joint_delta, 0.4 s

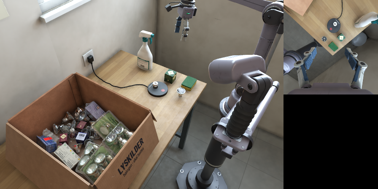R joints 22 4 93 9 92 -66, 384 -119 1101, 3 15 -99, 69 -72 -9, 88. Camera 18 780 1662, 38 -58 -72, -84 -55 0

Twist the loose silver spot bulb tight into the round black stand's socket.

R510516685537547197493
